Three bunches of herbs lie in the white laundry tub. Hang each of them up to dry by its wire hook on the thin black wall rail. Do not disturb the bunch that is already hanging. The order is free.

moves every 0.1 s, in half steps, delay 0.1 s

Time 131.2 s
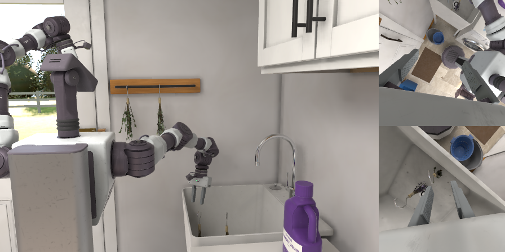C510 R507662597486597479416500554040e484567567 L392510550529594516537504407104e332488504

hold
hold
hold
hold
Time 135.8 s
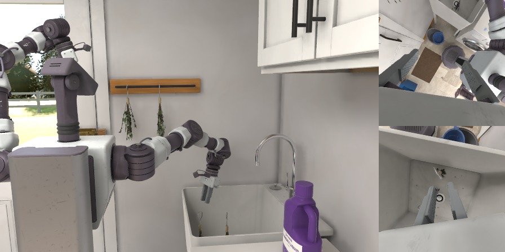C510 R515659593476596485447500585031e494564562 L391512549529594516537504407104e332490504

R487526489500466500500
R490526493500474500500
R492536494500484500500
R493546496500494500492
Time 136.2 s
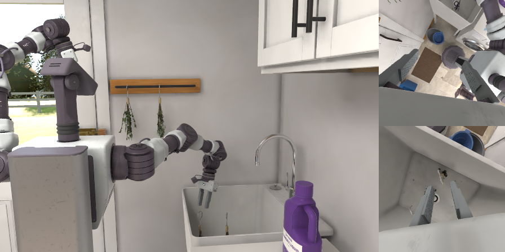C510 R513665591481596480428500570036e489568565 L391512549529594516537504407104e332490504

R495548497
R496544501500500500487
R498538501
R498532501
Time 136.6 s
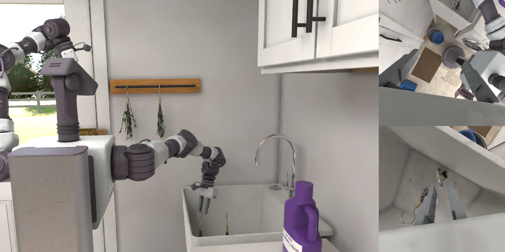C510 R513673591481596480426500568022e489575564 L392512549529594516537504407104e332490504

hold
R496508501
hold
R496502499500500500478
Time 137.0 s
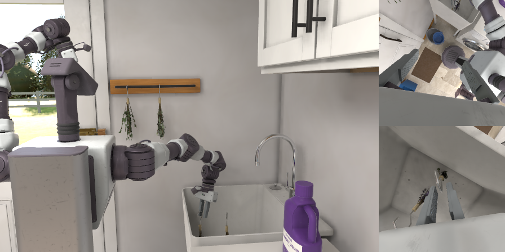C510 R513677591481596480426500568022e491579564 L391512549529594516537504407104e332490504

hold
hold
hold
hold
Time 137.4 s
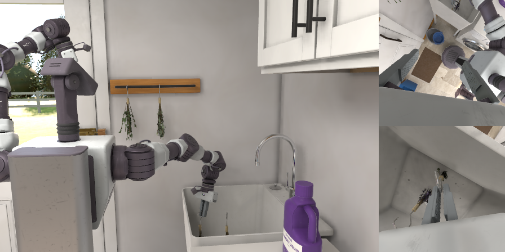C510 R513677591481596480426500568005e491579564 L391512549529594516537504407104e332490504

hold
hold
hold
hold
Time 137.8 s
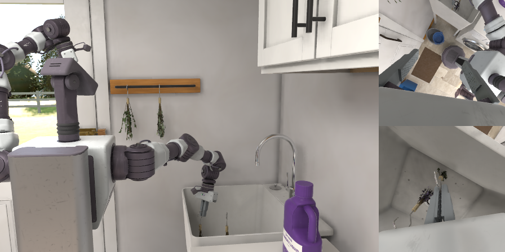C510 R513677591481596480426500568003e490579564 L391512549529594516537504407104e332490504

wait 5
R498498499 L497500503
R498492499e511490495 L497494503e520484497
R496480499e511478495 L497482503e522472496
R496468499e513470494 L496470501e521460494
R496460499e515466494 L496460501e520454497
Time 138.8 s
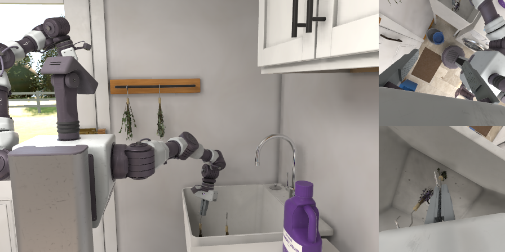C510 R513675591481596480426500568003e490576564 L392510550529594516537504407104e332488504

R496450499e513458494 L496452501e518452499
R496448501e513456494 L497450503e519452501
R496454501e515460494 L495454504e520452499
R498460499e516464491 L495458504e520452497
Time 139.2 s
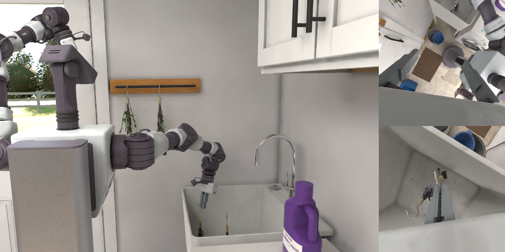C510 R513665591481596480426500568003e489566564 L392500549529594516537504407104e331480504

R498462499e518466491 L497462503e522450496
R498460501e518466491 L497462503e522450496
R496458501e516464491 L497460503e522450496
R496458501e516464491 L497460503e522450496
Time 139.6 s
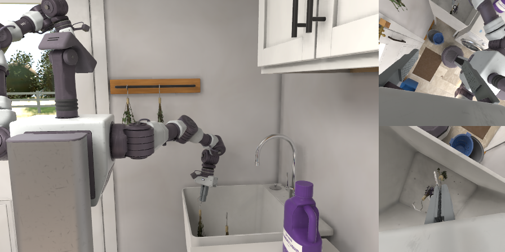C510 R513658590481596480426500568003e489558564 L391492549529594516537504407104e331471505

R496458499e516462491 L495460504e522450496
R498458499e516462491 L495458504e522450496
R496460501e518464491 L497458503e522450496
R496460501e518464491 L497460503e522450496
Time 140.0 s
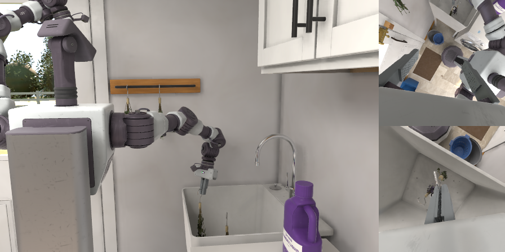C510 R513648590481596480426500568003e489548564 L391482549529594516537504407104e331462505

R498458501e518464491 L497460503e522450496
R498458501e518464491 L497460503e522450496
R496460499e518466491 L497462503e524450496
R496460499e518464491 L497460503e524450496
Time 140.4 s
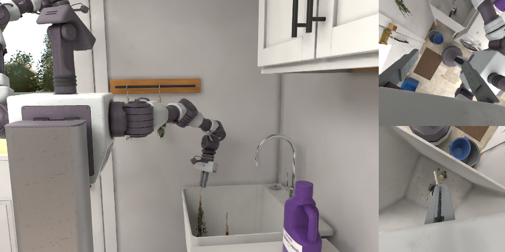C510 R513639591481596480426500568003e489540564 L391473549529594516537504407104e331453505

R496460499e518464491 L497460503e522452496
R496460501e518466491 L495462504e522452496
R496462501e518468491 L495464504e524450496
R496468501e522472490 L497468503e526448495
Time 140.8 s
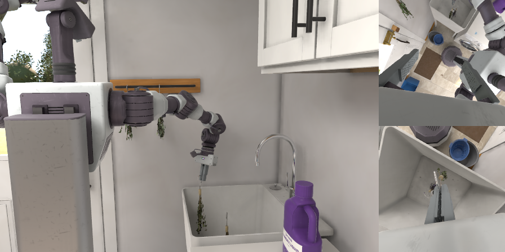C510 R513630590481596480426500568003e489531564 L392465549529594516537504407104e331445505

R496476501e522480490 L497476503e528454494
R498488499 L497488503e526470495
hold
hold
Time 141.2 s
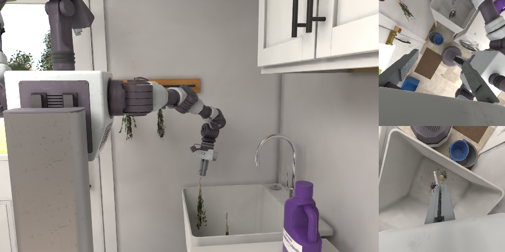C510 R513625591481596480426500568003e490526564 L391460549529594516537504407104e332437504

hold
L495502504
hold
R496494501
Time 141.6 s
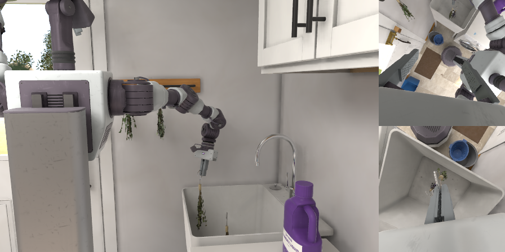C510 R513625590481596480426500568003e490526564 L392459549529594516537504407104e332437504

R500474500500502500500
R504450501500506500500
R511428501498518501500
R517416502498530501500
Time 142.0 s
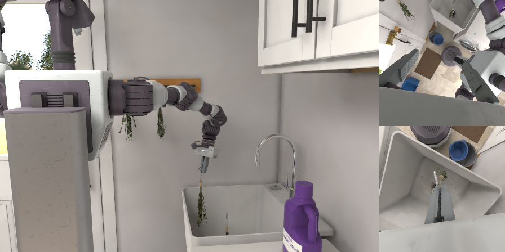C510 R514620591481596481428499569003e489521564 L392459549529594516537504407104e332437504

R521414502498538501500
R518416505498540501500
R513422509499540502500
R508426512499540502500
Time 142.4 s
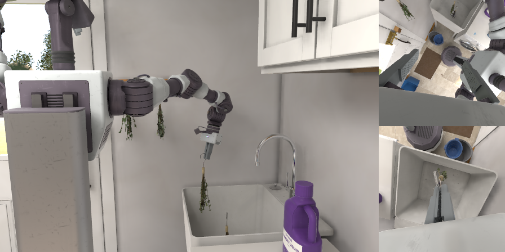C510 R518602591476596485446500584003e494508561 L391459549529594516537504407104e332437504

R500430515499540502500
R493432519498540501500
R487434520498540501500
R483436521499538502500
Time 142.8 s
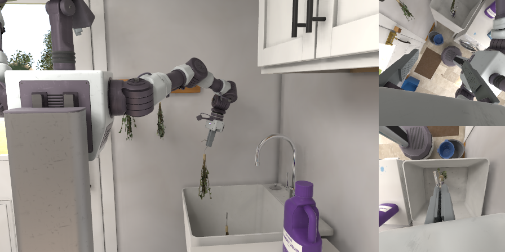C510 R520587594471595492472500596003e498497557 L392459549529594516537504407104e332437504

R479436522501538502500
R477438523501540502500e510448470
R472438526500540500500
R468440528501540502500
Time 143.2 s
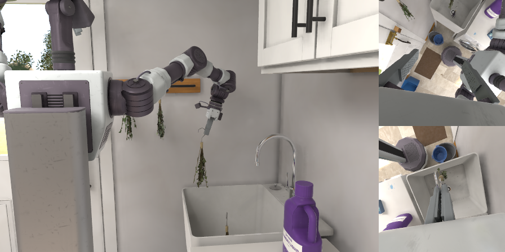C510 R517576598469595499496500600003e497485553 L391459549529594516537504407104e331437504

R465440531501540502500
R463440531501540502500
R461440532500540500500e486464487
R459442532500538500500e481470491
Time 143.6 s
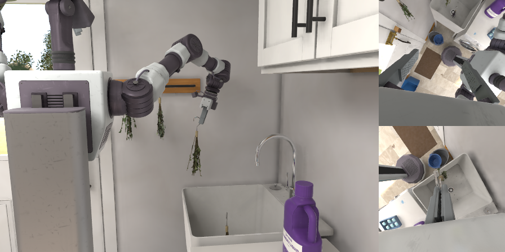C510 R511561604469595509528500596003e492474550 L391459549529594516537504407104e331437504

R458444535501538502500e480472489
R456444535501540502500e480470487
R455444533501542502500e474470489
R453446534501540502500e471474492
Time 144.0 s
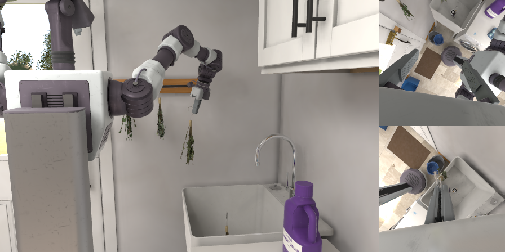C510 R503549610472594518554500584003e484467549 L391459549529594516537504407104e332437504

R454448536501540502500e471478492
R454448536502540501500e469478492
R456450535502540501500e467480493
R456452535501540502500e469486494
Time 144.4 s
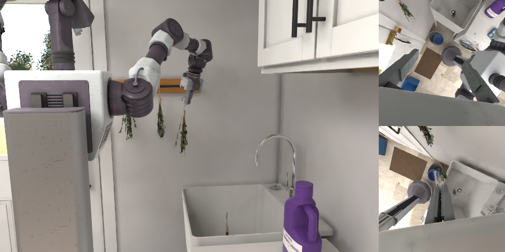C510 R494538617477594526575500566003e473461548 L391459549529594516537504407104e332437504

R458454535500540500500e471486493
R460456536502540499500e471488493
R462458534502540499500e472490495
R463460533502540501500e478492494
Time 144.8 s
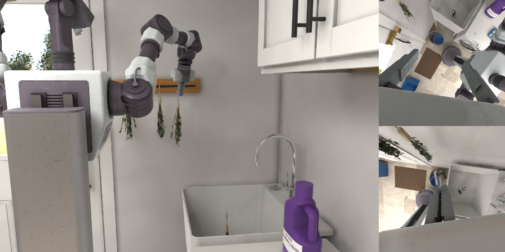C510 R486528623485594532591500542003e463458547 L391459549529594516537504407104e332437504

R467464530502540501500e481494497
R473468528502540499500e483496498
R481476522502538499500e484496500
R486482518502534499500e488498501
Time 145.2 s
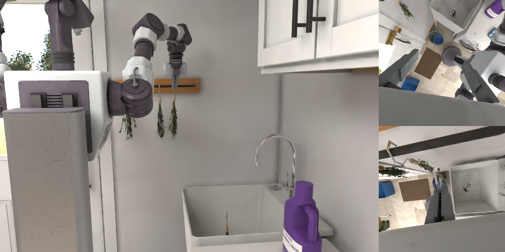C510 R480520629494593536599500515003e455458547 L391459549529594516537504407104e332438504

R493490512500524500500
R496498507500514500500
R497500505500508500500
R499500504500506500500
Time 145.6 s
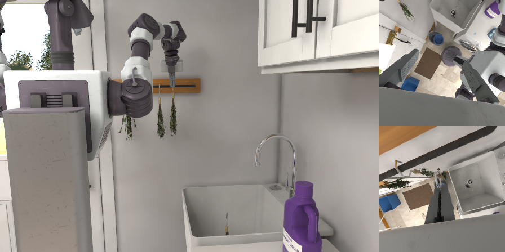C510 R478517631501593537600500497003e452458548 L391459549529594516537504407104e332437504

hold
hold
R495502504
hold
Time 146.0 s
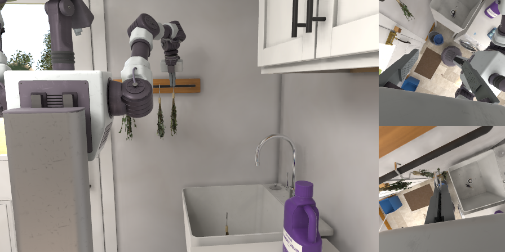C510 R478517631502593537600501494003e451458547 L392459549529594516537504407104e332437504

R496502507
R497502518
R497502528
R498502536
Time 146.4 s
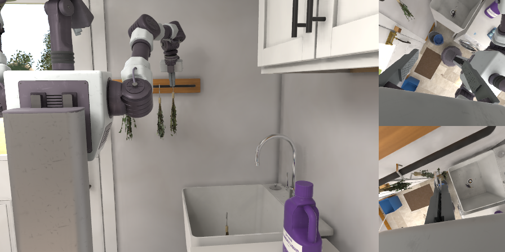C510 R478517632502593537600500495003e452458548 L391459549529594516537504407104e332437504

R496504538
R495506535
R493506529
R494510522
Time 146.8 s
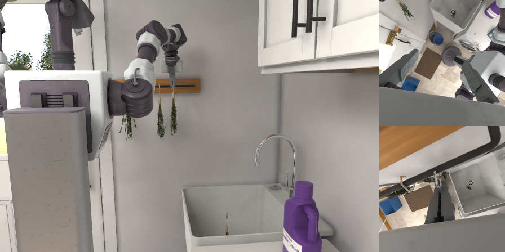C510 R478518639502593537600500494003e459463552 L392459550529594516537504407104e332437504

R495512520501500498500
R496516516
R496518516
R497520513
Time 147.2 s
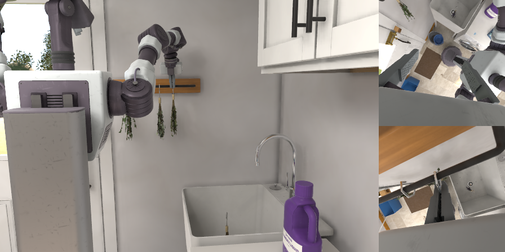C510 R478520642503593537600500494003e460466554 L391459549529594516537504407104e332437504

R497520513
R497518511
R496514509
R495510505
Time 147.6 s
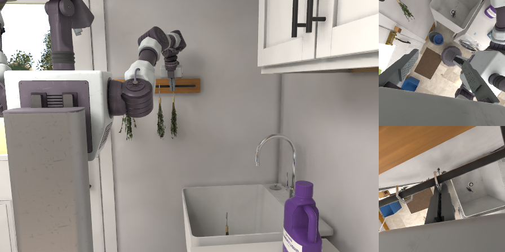C510 R478523643502593537600500494003e460468556 L392459550529594516537504407104e332437504

hold
hold
R497506503498498501514
hold
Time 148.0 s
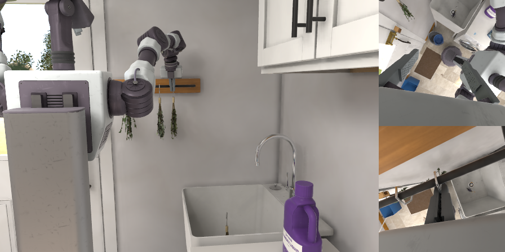C510 R478524644503592538600500494003e459468556 L392459549529594516537504407104e332437504

R497504505
hold
hold
R495502491
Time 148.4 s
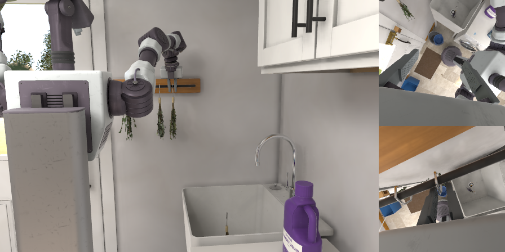C510 R477524644502593537600500495020e460469556 L391459549529594516537504407104e332437504

R496504470500500500520e469474484
R496510455e445472480
R499522452504502499500e437478482
R508550462506504500500
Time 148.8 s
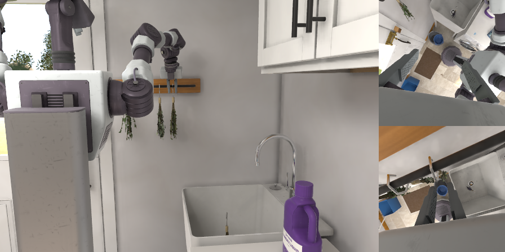C510 R478526637502592538600500495028e452465554 L392459549529594516537504407104e332437504

R520580476510504499500
R527604486510504499500
R528614490510502497500
R525616493510502497500
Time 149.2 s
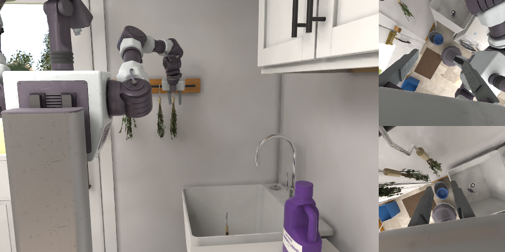C510 R482542631503589545600500492040e439468554 L391459549529594516537504407104e332438505

R523614492510504497500
R517612493510504499500
R515612494512504499500e517554533
R516614498512504499500e524560533
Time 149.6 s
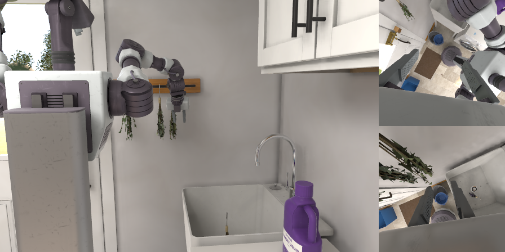C510 R487564630505586551600500490040e435479560 L392459549529594516537504407104e332438504

R516616500512504497500e526568534
R516616504512504497500
R512616505512504499500
R510616506512504499500
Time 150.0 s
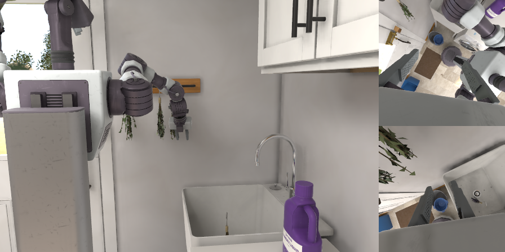C510 R490587629507581558599500488040e436493566 L392459549529594516537504407104e332437504

R510614506514504498500
R508612506514504498500
R508614506514504498500e518612512
R510614506513504496500e516614504
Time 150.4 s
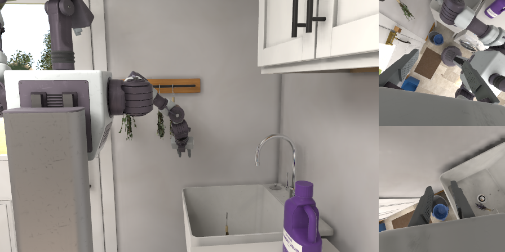C510 R493610630510576565599500485040e438511570 L391459549529594516537504407104e332437504

R509616504515504496500e513622494
R514612498516506498500e515624486
R517612493516506498500e514632475
R528604480516506498500e518628466
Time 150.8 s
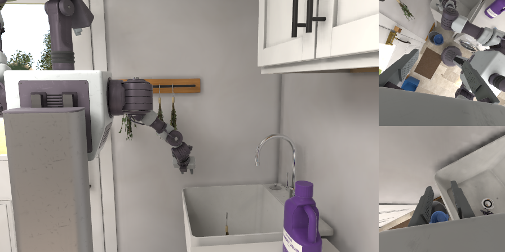C510 R496633629513569572598500482040e438535569 L391459550529594516537504407104e332437504

R537596463515506496500e526624460
R550578447513506496500e537604461
R558562432510506497500e543588461
R566542424506506498500e552566469
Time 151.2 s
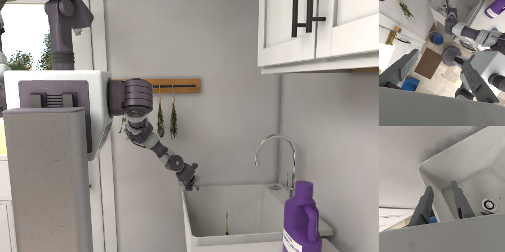C510 R505651621517561577598500479040e441558562 L391459549529594516537504407104e332437504

R568530417504504499500
R572522414
R571516412498500501500
R572510414496500501500
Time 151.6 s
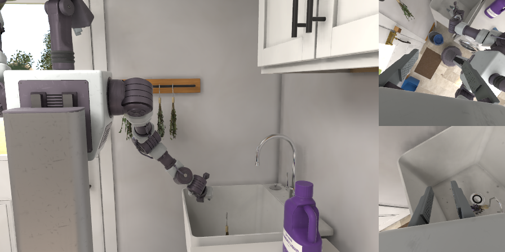C510 R519656603519559578597500477040e450568557 L392459549529594516537504407104e332437504

R569508412496500501500
R568506415
R562504423498500501500
R551502436
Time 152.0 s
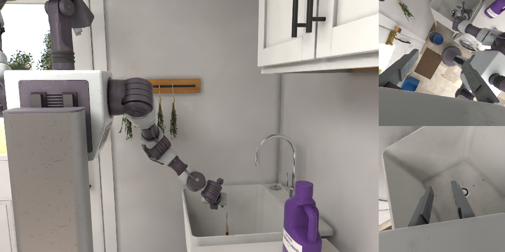C510 R533657585518561577597500477040e461574552 L392459549529594516537504407104e332437504

R537502452498500501500
R520502474
hold
R498502501
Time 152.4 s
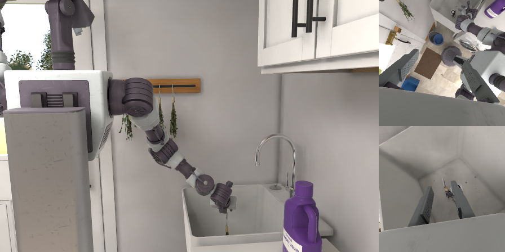C510 R541657577518562576597500477040e468577549 L392459549529594516537504407104e332437505

hold
hold
hold
hold
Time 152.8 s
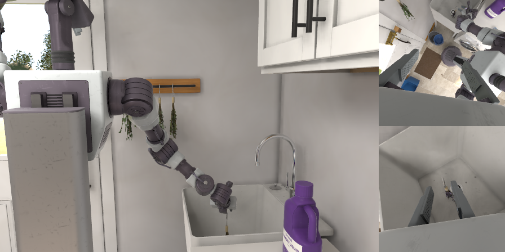C510 R541657576518562576597500477040e468577549 L391459549529594516537504407104e332437505

R499502502
R499502504
hold
hold
